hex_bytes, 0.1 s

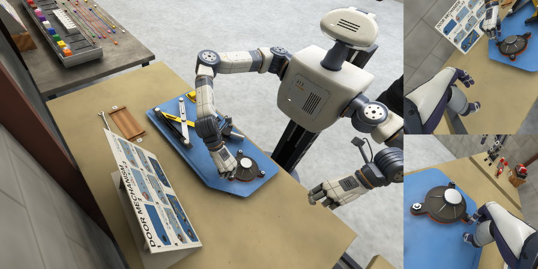R 138 771 448, 0 100 0, 71 0 -70, 12, tips 15 26 124, 16 62 124, 6 44 74, -10 40 66, -21 39 59. L 428 664 300, 0 100 0, 97 0 22, 47, tips 15 -16 124, 24 -78 125, 6 -78 125, -10 -41 66, -21 -39 60. Base. Camera 826, 5 77 63, 100 -6 0

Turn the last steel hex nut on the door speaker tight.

839814800800800800DAA800800800800800800800800800800800800800800800800800800800800800847800800800800800800800800800800800800800800800800800800
